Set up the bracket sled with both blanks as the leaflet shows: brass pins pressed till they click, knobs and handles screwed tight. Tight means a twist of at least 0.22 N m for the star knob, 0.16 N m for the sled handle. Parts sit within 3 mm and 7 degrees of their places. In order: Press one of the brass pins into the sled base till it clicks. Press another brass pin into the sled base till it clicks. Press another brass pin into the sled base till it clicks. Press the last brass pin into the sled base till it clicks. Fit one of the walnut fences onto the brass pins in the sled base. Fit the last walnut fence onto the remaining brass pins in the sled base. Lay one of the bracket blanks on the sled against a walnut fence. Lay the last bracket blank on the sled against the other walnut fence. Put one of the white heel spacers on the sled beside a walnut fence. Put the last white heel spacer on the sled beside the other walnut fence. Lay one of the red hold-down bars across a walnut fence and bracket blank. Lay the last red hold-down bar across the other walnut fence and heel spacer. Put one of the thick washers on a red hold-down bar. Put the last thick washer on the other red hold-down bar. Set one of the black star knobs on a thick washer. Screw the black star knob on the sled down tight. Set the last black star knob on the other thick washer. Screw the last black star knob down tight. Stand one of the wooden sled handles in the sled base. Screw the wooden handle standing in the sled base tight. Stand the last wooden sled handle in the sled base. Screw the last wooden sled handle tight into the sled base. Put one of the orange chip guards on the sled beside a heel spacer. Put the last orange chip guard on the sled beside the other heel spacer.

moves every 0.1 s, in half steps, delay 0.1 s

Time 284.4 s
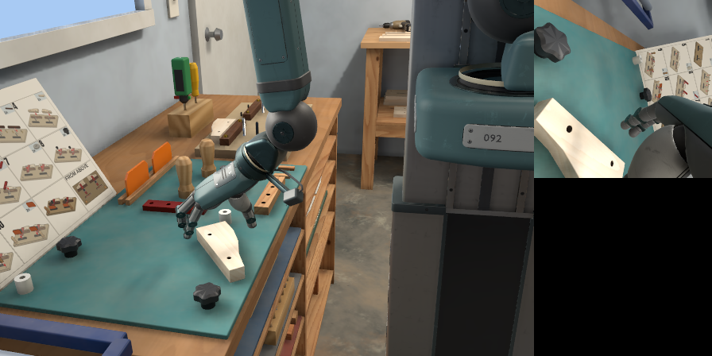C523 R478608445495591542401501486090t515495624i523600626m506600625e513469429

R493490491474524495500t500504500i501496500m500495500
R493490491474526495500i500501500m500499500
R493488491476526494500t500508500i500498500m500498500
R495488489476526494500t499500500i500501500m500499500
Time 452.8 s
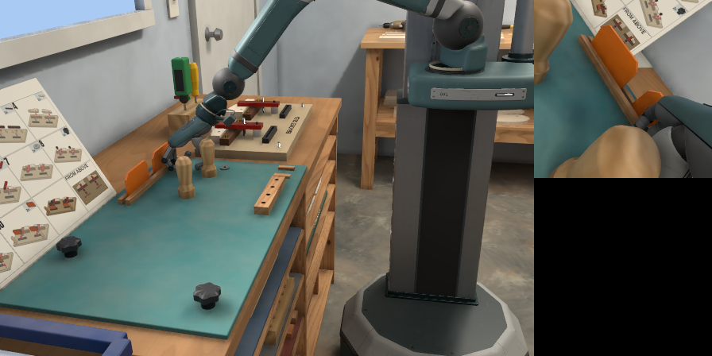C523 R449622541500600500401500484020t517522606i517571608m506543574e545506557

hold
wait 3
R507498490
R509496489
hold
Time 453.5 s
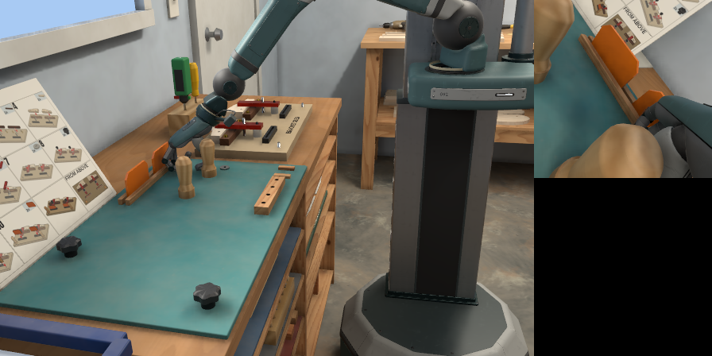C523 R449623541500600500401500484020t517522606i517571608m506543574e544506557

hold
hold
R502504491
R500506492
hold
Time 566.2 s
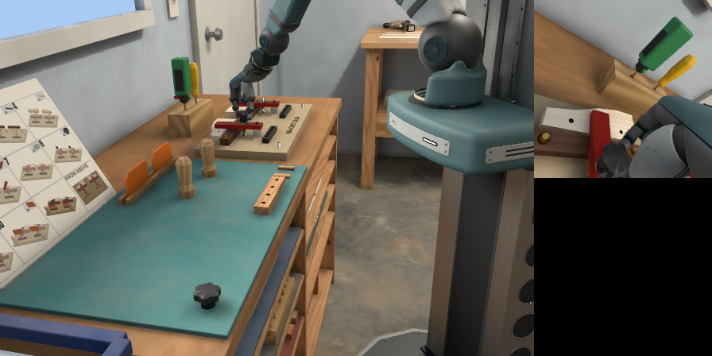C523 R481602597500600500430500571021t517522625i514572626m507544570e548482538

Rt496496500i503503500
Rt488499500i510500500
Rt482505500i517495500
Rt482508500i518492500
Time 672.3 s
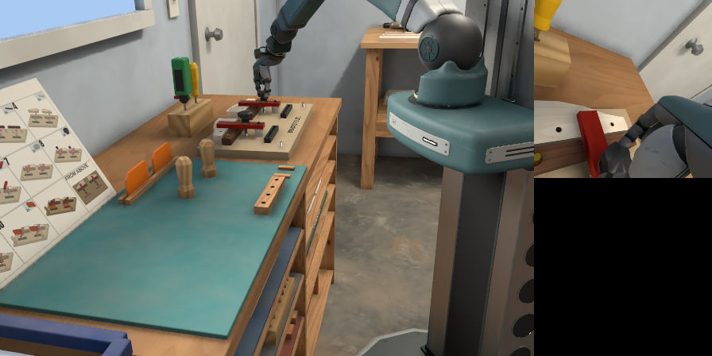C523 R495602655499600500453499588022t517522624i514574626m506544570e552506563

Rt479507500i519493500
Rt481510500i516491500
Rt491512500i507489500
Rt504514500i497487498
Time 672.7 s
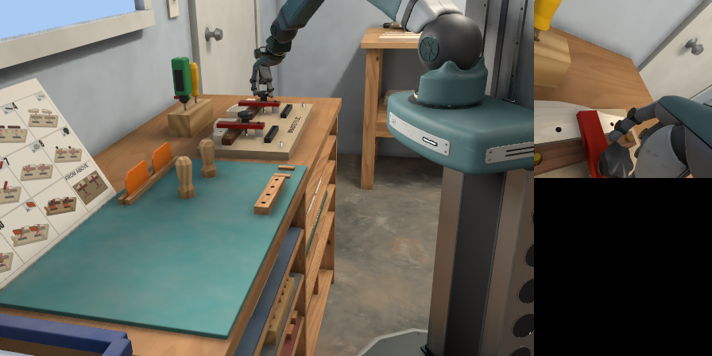C523 R495602655499600500453499589020t501523624i530572626m506544570e553506563

Rt512517499i491484496
Rt516512500
hold
Rt515511499i492489496
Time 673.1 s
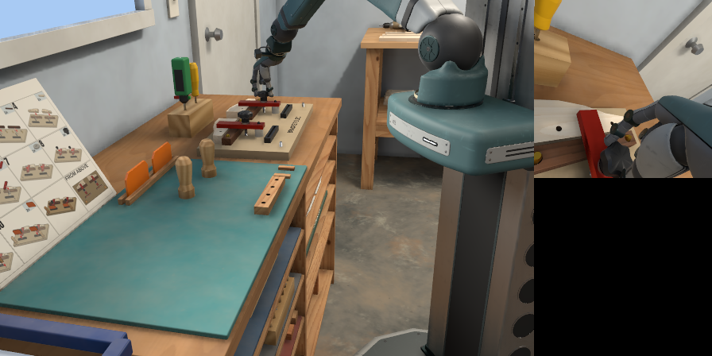C523 R495602655499600500454499589007t497532624i533563625m506544570e553506563

Rt516512498i491489496
Rt517512496i490489495
Rt518514496i490489495
Rt518515495i491487495
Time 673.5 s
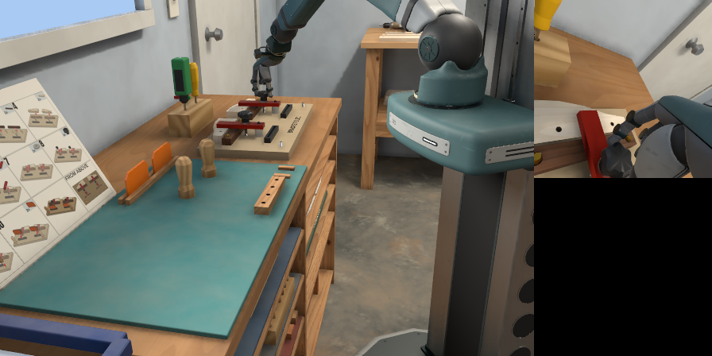C523 R495602655499600500453499588011t500528625i529566626m506544570e553506563

Rt516517495i492486496
Rt515518495
Rt509500500i495502500
Rt507498500i497504500
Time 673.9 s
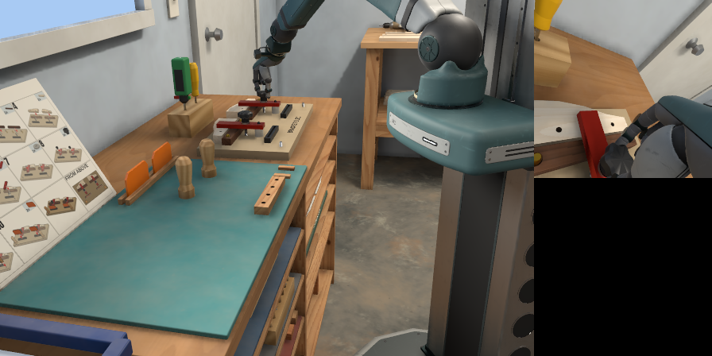C523 R495602655499600500453499588018t509524624i518570625m506544570e552506563

Rt506496500i498505500
Rt499497500i502504500
Rt489499500i510501500
Rt481505500i517495500
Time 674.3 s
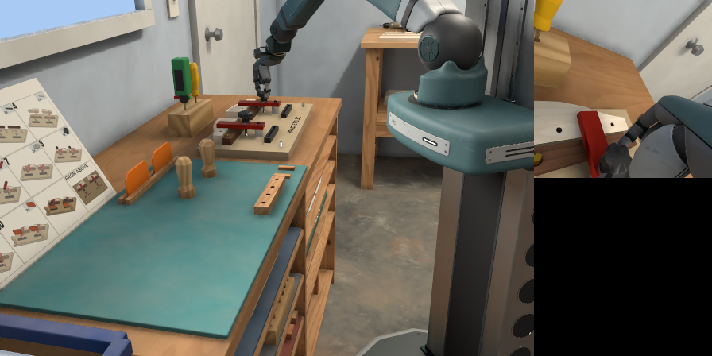C523 R495602655499600500453499588024t517521625i515576626m506544570e552506563

Rt480510499i519491500
Rt488511499i512490499
Rt500513500i502488499
Rt510515499i493485497
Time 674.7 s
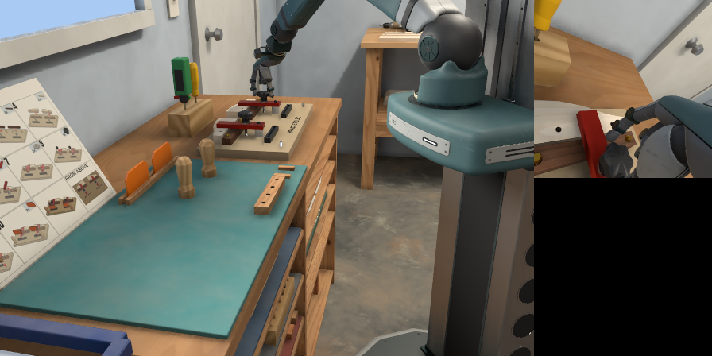C523 R495602655499600500453499589014t496528624i535569626m506544570e553506563

Rt513517499i490484496
Rt515511499i492488496
Ri492489496
Rt516511498i491489496
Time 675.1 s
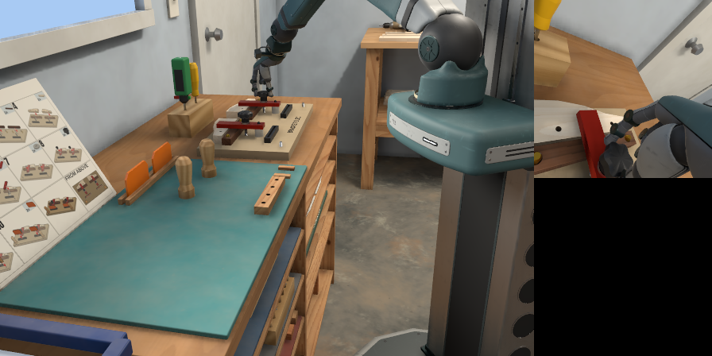C523 R495602655499600500454499589007t497532624i533563625m506544570e553506563

Rt517511497i490489495
Rt519512497i490489496
Rt520513496i491489495
Rt520515496i492488496
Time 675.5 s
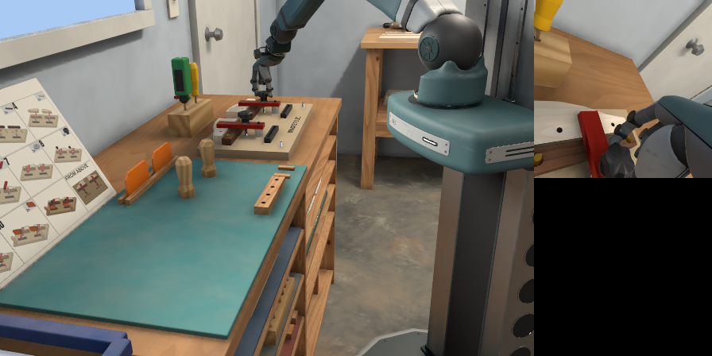C523 R494602655499600500453499588012t499528623i526566625m506544570e552506563

Rt520517496i493487496
hold
Rt512513497i496489497
Rt511503499i497498499
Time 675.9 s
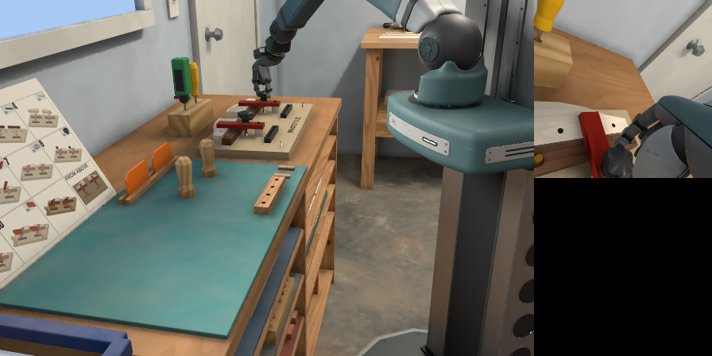C523 R494602655499600500453499588017t506525624i518570625m506544570e552506563

Rt511496500i497506500
Rt509496500i498506500
hold
Rt500498500i501502500
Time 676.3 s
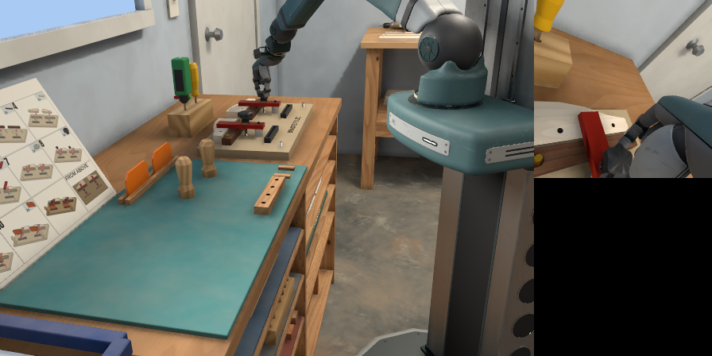C523 R494602655499600500453499588023t517522624i514575625m506544570e552506563

Rt499499500
Rt500501500i499500500
Rt499499500i500499500m500500502
Rm500500504
Rt499498501
Rt499504501i501495500
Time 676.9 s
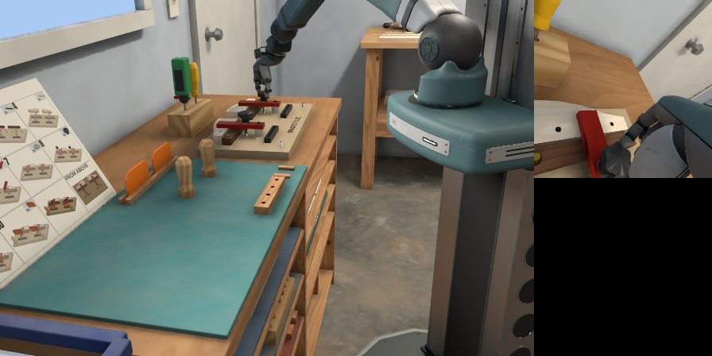C523 R495602655499600500454499589025t516520624i515576625m506544572e553506563

Rt499504500i500495500
Rt499505500i500495500
Rt500505500i500500499
Rt500503499i500496499
Rt501508498i501490498m500500498
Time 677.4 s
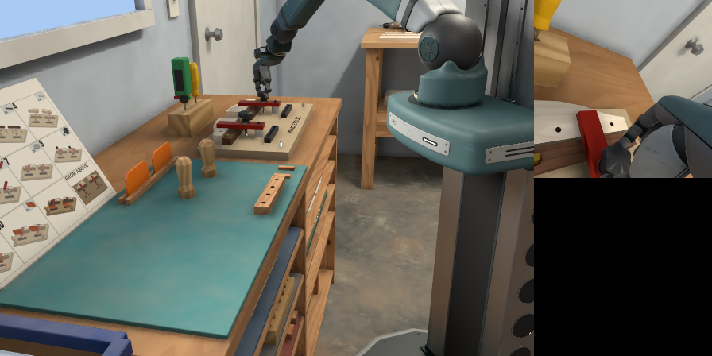C523 R495602655499600500453499589021t515523625i515574625m506544574e553506563

Rt501512497i502485497m500500497
Rt501513497i502484497m500500497
Rt501514497m500500497
Rm500500497
Rm500500497
Rt501515497m500500497
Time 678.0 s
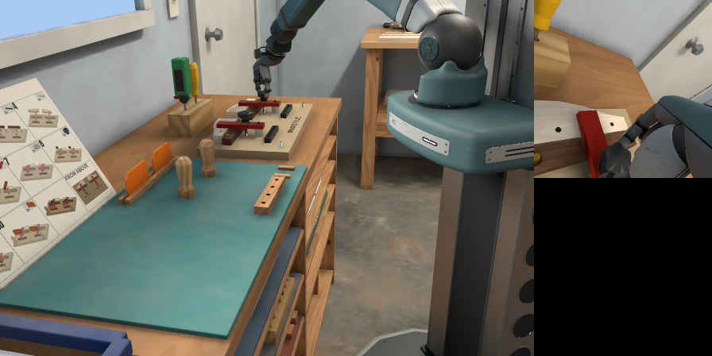C523 R495602656499600500453499589019t516524624i516572625m506544570e553506563

Rm500500497
Rm500500497
Ri502484496m500500497
hold
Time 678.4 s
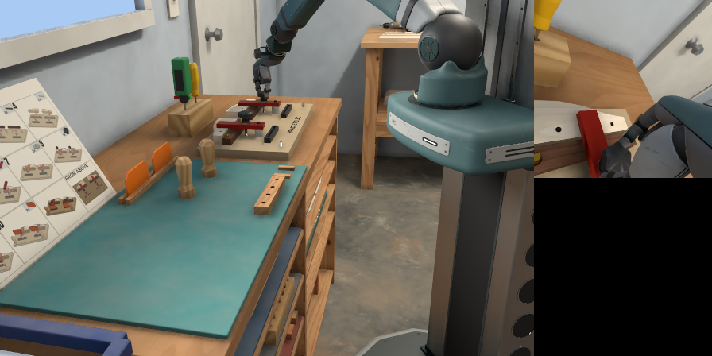C523 R495602655499600500453499589019t516524624i516572625m506544566e553506563

Rm500501498
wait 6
Rt501511498i501489498m500500501
Rt500498500i500502500m500500502
Rt499495500i501505500m500500503
Rt493497500i506503500m500500503
Rt486501500i513499500
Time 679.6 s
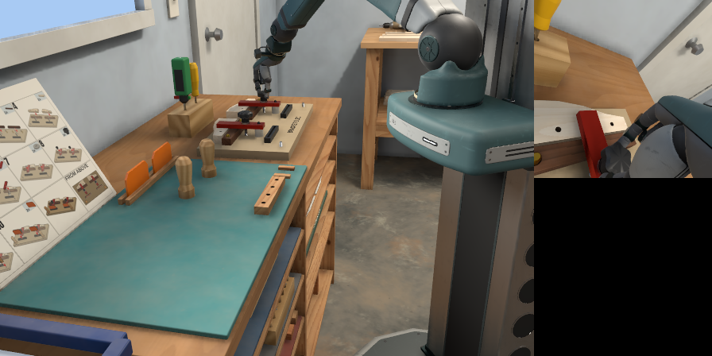C523 R495602655499600500454499589022t516522624i516574625m506545565e553506563

Rt482506500i517494500m500500502
Rt486508500i514492500
Rt496510500i505490499m500500502
Rt506515499i496486497
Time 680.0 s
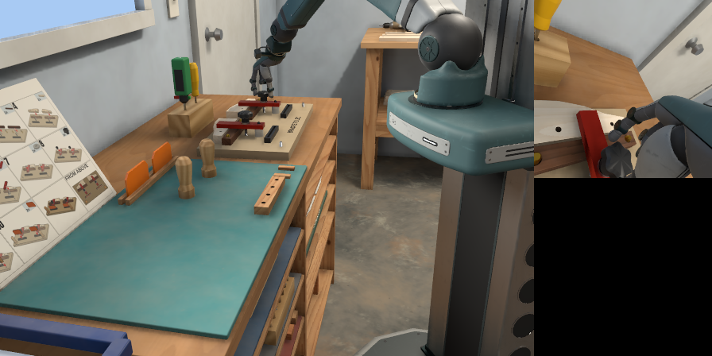C523 R495602655499600500453499589018t498525625i533571625m506545568e553506563

Rt512518498i491483496
Rt514513499i492488497m500500501
Rt514511499
Rt515512498i492489496
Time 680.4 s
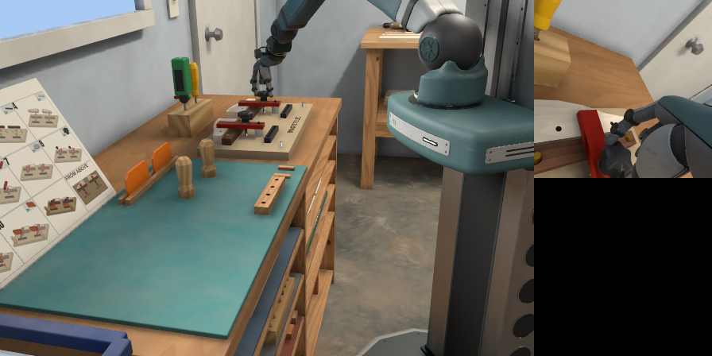C523 R495602655499600500454499589009t499530625i532564625m506545569e553506563

Rt516512498i491489496
Rt518513497i491489496
Rt520513497i491489496
Rt521514496i492489495
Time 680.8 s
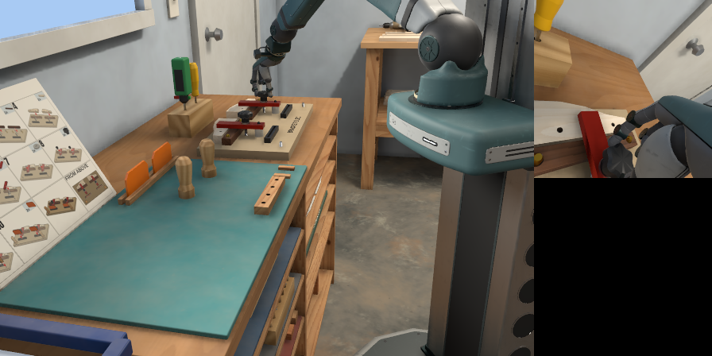C523 R494602655499600500453499588012t498528624i527565625m506545570e552506563

Rt522516496i493488496
Ri494487496
Rt516499501i493505500m500500501
Rt508496500i495507500
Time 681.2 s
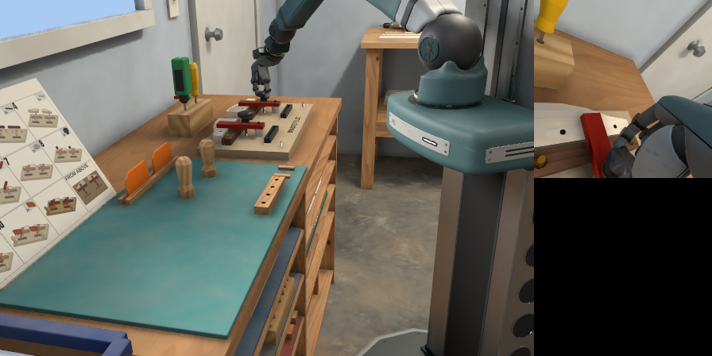C523 R493602654499600500453499588016t510525624i519568625m506545570e552506563

Rt501492500i497509500
Rt496495500i503505500
Rt488499500i511501500
Rt482504500i518496500
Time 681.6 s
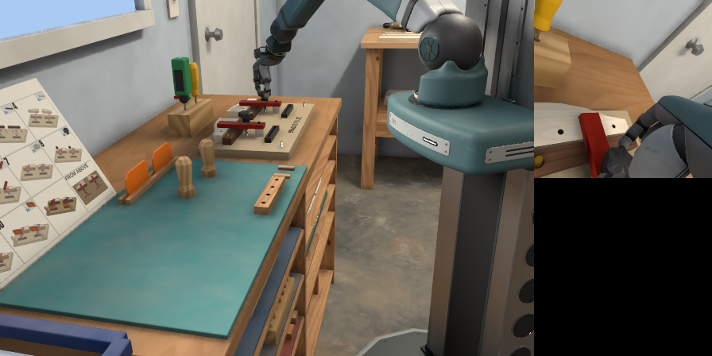C523 R495602655499600500453499588024t518521624i514575625m506545571e552506563

Rt481508500i517492500
Rt490510500i510491500
Rt501514500i499487499
Rt510518499i492484497
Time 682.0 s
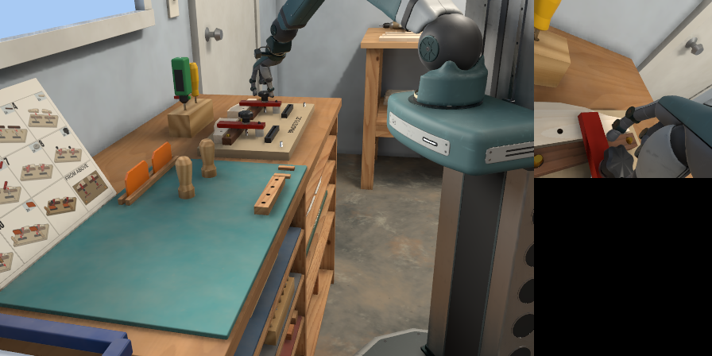C523 R495602655499600500454499589019t498524625i533571625m506545571e553506564

Rt513519498i491484496
Rt515513499i494490497
Rt515513498i494491496
Rt516513497i493491496
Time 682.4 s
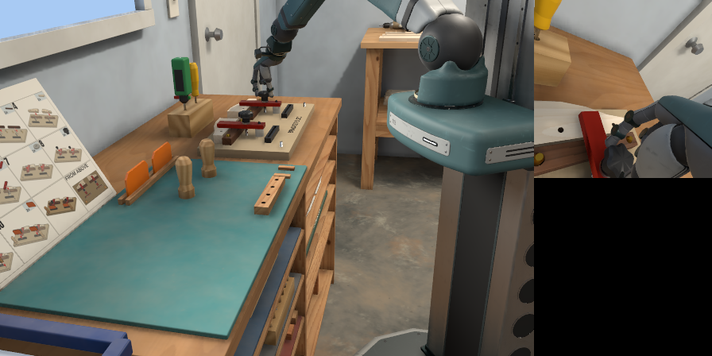C523 R495602655499600500454500589009t499529625i531562625m506545571e553506563

Rt517514497i492491496
Rt518514496i491491496
Rt520515496i491491496
Rt521516496i492490496
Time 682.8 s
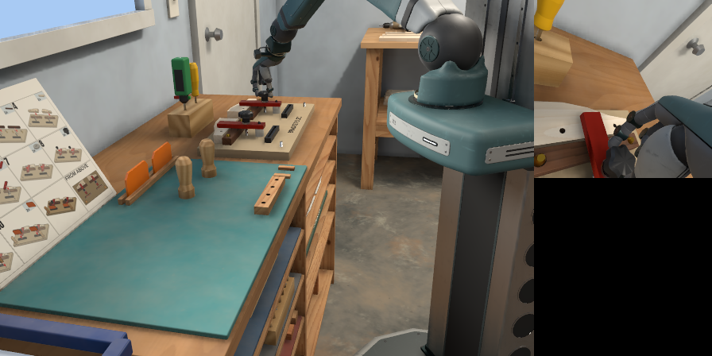C523 R494602655499600500453500588012t499527624i526563624m506545571e552506563

Rt515517495i494490497
hold
Rt498503499i498499500
R518496505t496489502i497510501
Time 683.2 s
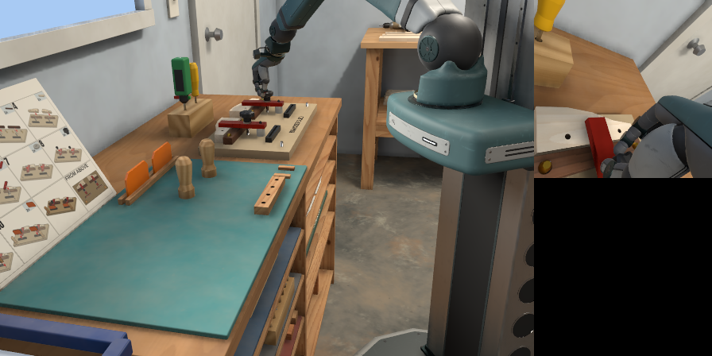C523 R494603655499600500453500588001t522536622i517560623m506545571e552506563

Rt496482503i497516502
hold
Rt497491501i500508501
Rt497497500
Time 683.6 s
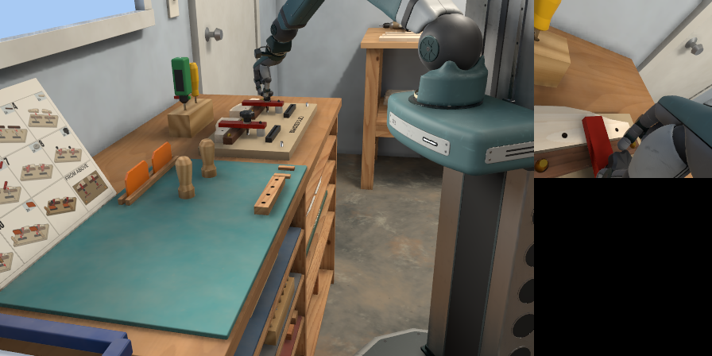C523 R495602655499600500454499589022t519523624i514574625m506545571e553506564

Ri502501500
Rt501500500i500499500
Rt500499500m500499502
Rt499499500m500499504
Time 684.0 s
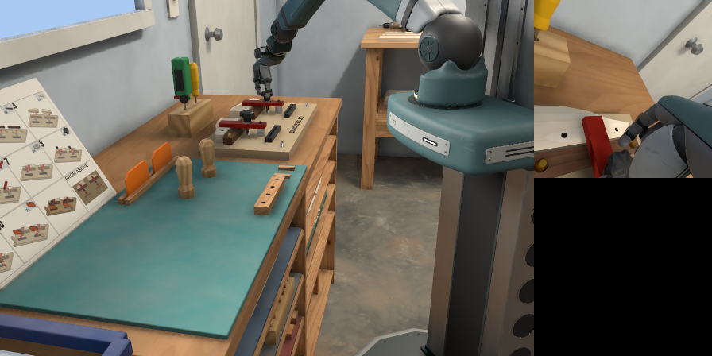C523 R495602656499600500454499589026t517520624i515576625m506545571e553506564

hold
Rt498495500i500504500
hold
hold
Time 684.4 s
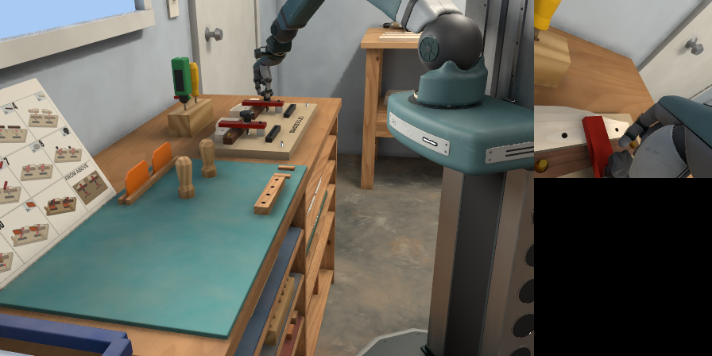C523 R495602655499600500454499589028t516517624i515577625m506544574e553506564

hold
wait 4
R511494503
R511480503
R513470503
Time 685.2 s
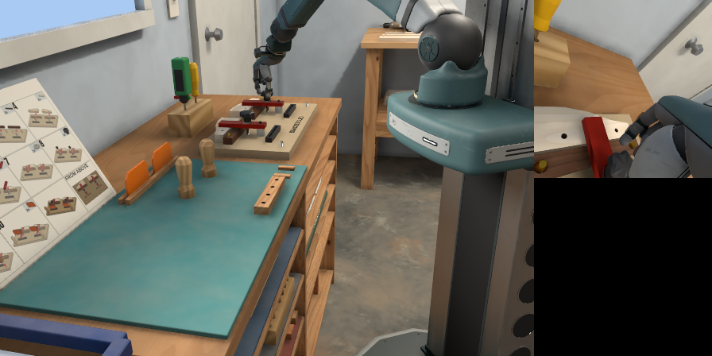C523 R495601655499600500453499589032t515515624i515579625m506544575e553505563

R513464503
R513472503
R511486503
hold
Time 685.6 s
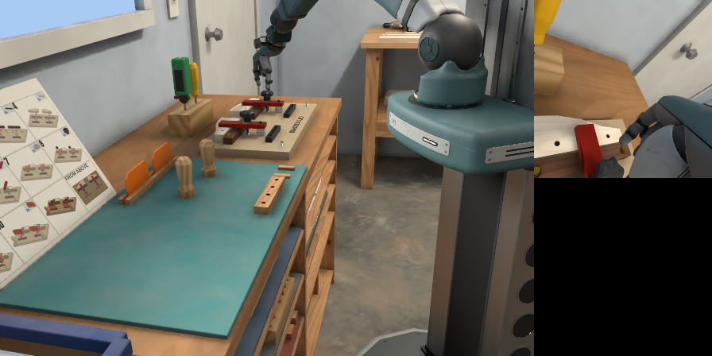C523 R495595655499600500454499589032t515515624i515579625m506544575e554502562

hold
hold
R493498475501494502500t500501500i500499500
R470494446501488502500
R459492426500486500500
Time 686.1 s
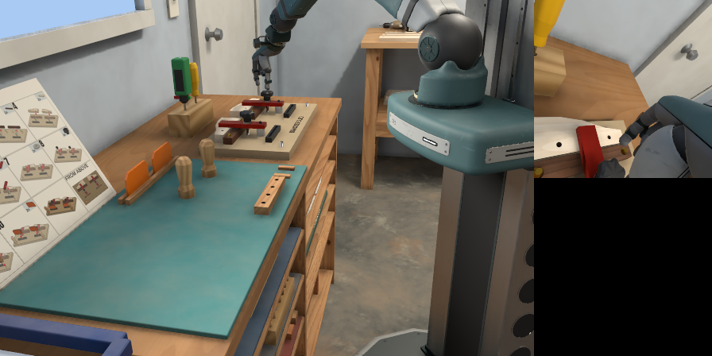C523 R493595653499600500452499588032t515515624i515579625m506544575e553501560

R456492417498484501500
R457492412498482501500
R456494409498482501500
R459496406498482501500
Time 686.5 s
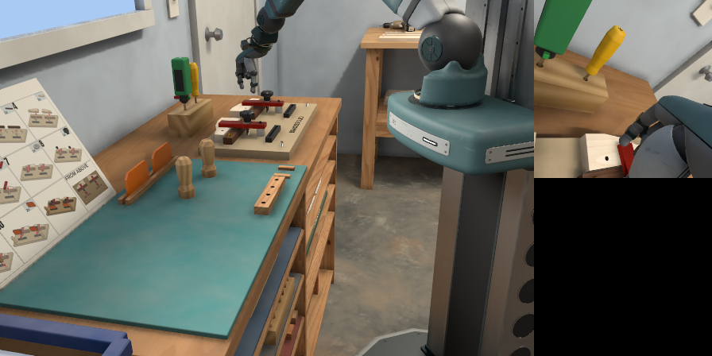C523 R482593635499600501442499582031t515515624i515579625m506544575e549493552

R463496406498482501500
R465496406498482501500
R469496403498482501500
R472498400498482501500
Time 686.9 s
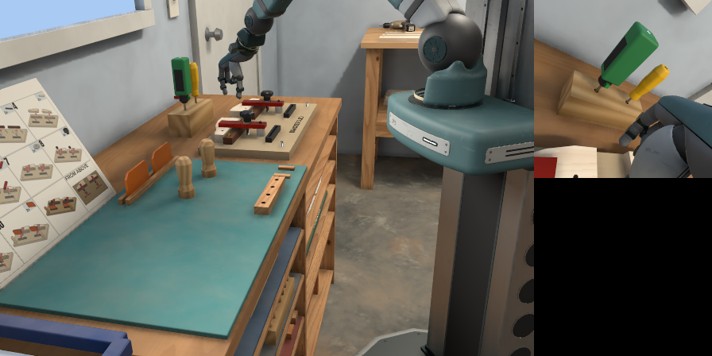C523 R472592614499600500432499573031t515515624i515579625m506544575e546487543

R476498399498482501500
R480500398500482500500
R482500397500480500500
R485500396498480501500
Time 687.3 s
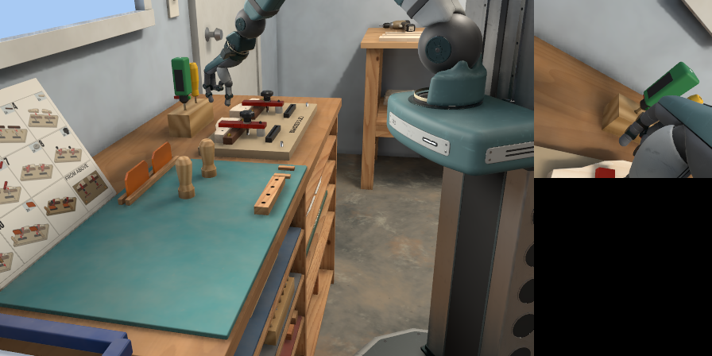C523 R465591592500600500423499564031t515515624i515579625m506544575e545481533

R491502394498482501500
R495502393498482501500
R499502392498480501500
R503504391500480500500
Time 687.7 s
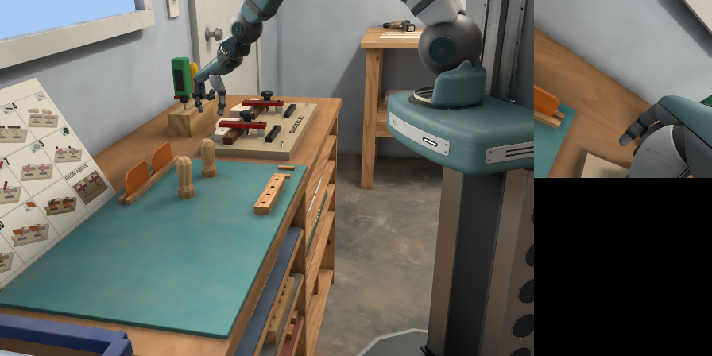C523 R462592569499600500415499552031t515515624i515579625m506544575e545477524

R506506395500480500500
R510506402498482499500
R513506413498484499500
R512504430500486500500
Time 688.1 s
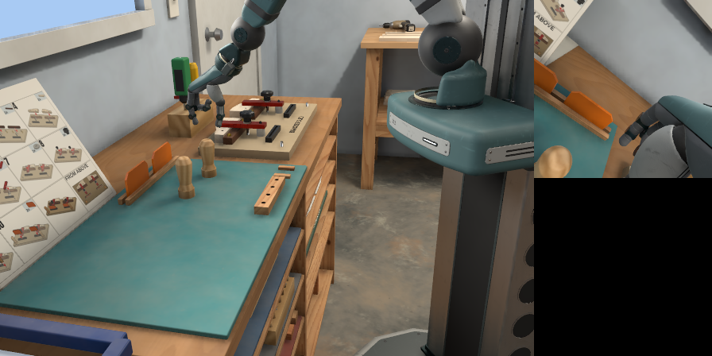C523 R462593547500600500408500539031t515515624i515579625m506544575e547473515

R511504449500490500500
R507502473
R504500493
R505500503498500501500
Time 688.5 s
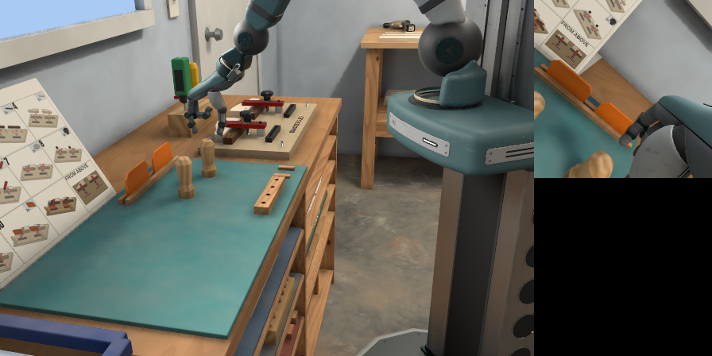C523 R464593535500600501405500532031t515515624i515579625m506544575e548472511

hold
hold
hold
R504514515498500501500
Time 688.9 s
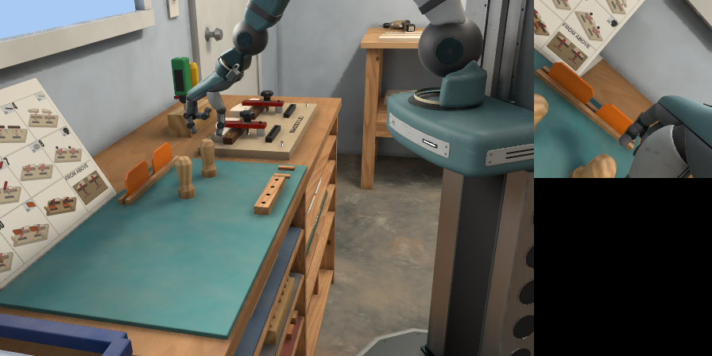C523 R463593534500600500405500532031t515515624i515579625m506544575e548472511

R501528518498502501500
R500534516
R505536511
R507530509
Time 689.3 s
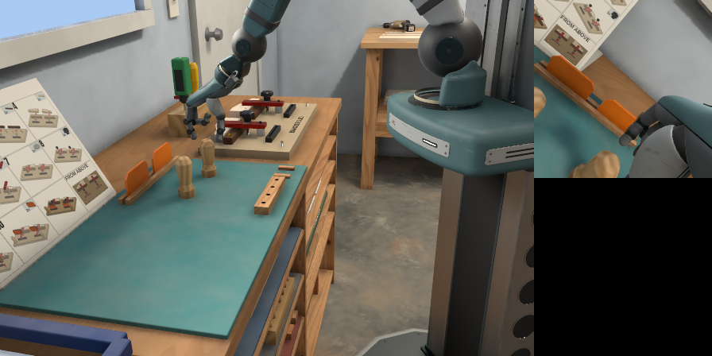C523 R463597535500600500406500533031t515515624i515579625m506544575e544474513

R507522509
R506512507
R506504507
hold
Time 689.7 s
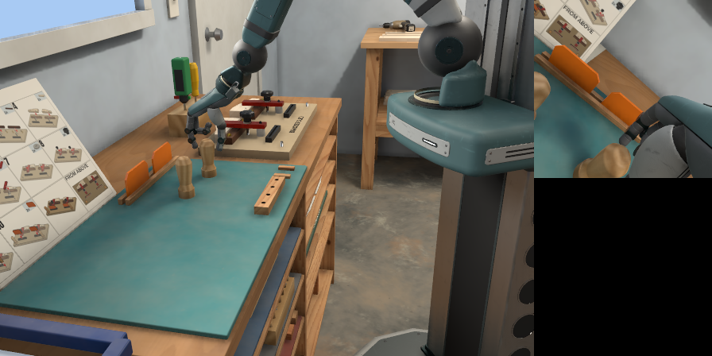C523 R463603536500600500406500533031t515515624i515579625m506544575e541477514

hold
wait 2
R505500503
R504500499
hold
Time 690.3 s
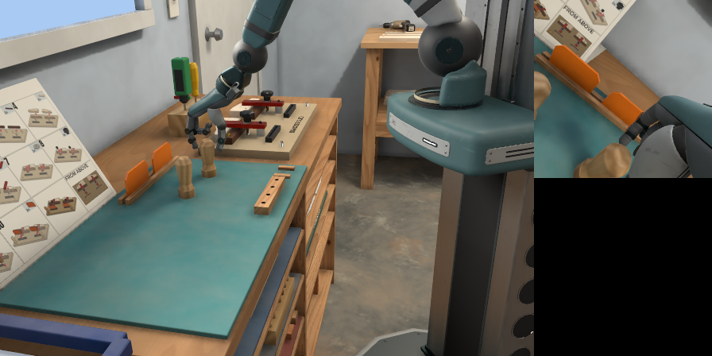C523 R463603536500600500406500533031t515515624i515579625m506544575e541477514

hold
hold
hold
R504500507
